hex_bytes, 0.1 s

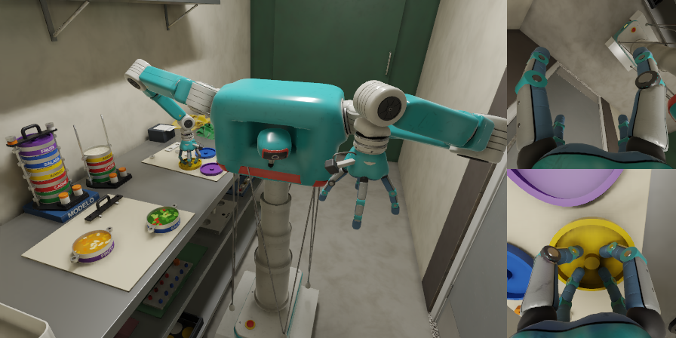R -318 669 1313, 0 100 0, -99 0 -15, 34, tips 0 -24 123, 23 0 123, 0 23 123, -24 0 123. L 221 356 510, 0 100 0, -94 0 33, 126, tips 0 73 123, 73 0 123, 0 -73 123, -73 0 123. Base. Camera 696, 0 47 88, 100 0 0

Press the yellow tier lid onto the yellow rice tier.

800800800800800800C3B80082E7FB7C48007FB8007CE7FB8338007FE800800800800800800000800800800800800800800800800800800800800800800
